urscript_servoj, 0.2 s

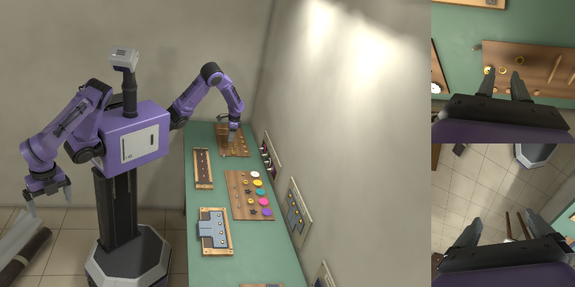R joints 165 -15 -54 101 51 -99 -25, 360 -466 336, 0 0 -100, 0 100 0, 94. L joints 158 17 -76 121 40 -48 -39, 159 594 94, 1 -1 -100, -73 69 -1, 35. Torso joints 736. Base. Camera 1165 -666 1099, -55 63 -55, 69 72 12
servoj([2.8794, -0.2577, -0.9409, 1.7678, 0.8940, -1.7218, -0.4419]) # right
rq_move(0) # right
servoj([2.7653, 0.2946, -1.3340, 2.1129, 0.6943, -0.8399, -0.6727]) # left
rq_move(161) # left
set_torso([0.736])
set_base([0.000, 0.000, 0.0000])

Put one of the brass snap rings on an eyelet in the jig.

servoj([2.8795, -0.2587, -0.9406, 1.7678, 0.8941, -1.7224, -0.4411]) # right
servoj([2.7252, 0.4146, -1.4245, 2.0741, 0.7861, -0.8012, -0.7845]) # left
set_base([0.000, 0.000, -0.0002])
